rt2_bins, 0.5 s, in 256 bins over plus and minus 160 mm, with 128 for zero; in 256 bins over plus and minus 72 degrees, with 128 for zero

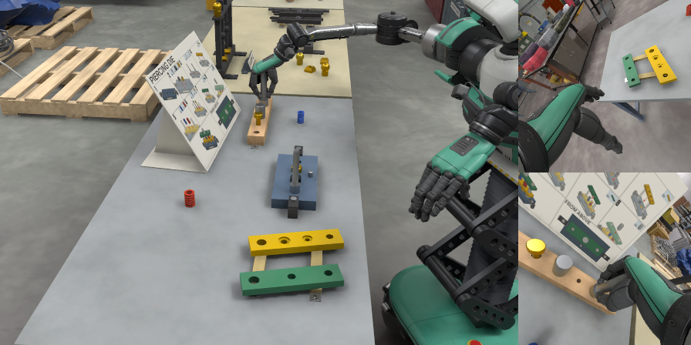R 588 -501 72, 0 1 -100, 94 -35 -1, 13, tips 15 31 124, 24 58 125, 5 59 125, -9 40 61, -21 40 55. L 498 397 214, 0 0 -100, -98 -19 0, 96, tips 15 12 123, 21 -106 124, 4 -106 125, -13 -107 122, -28 -104 102. Base. Camera 1046 1140 782, -23 -83 -51, -97 26 0

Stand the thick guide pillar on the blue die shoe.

0 128 130 144 128 128 128 254 128 129 127 128 128 128 128 128 128 128 129 125 127 129 125 128 128 128 128 128 128 0 128 128 128 128 128 128 128 128 128 128 128 128 128 128 128 128 128 128
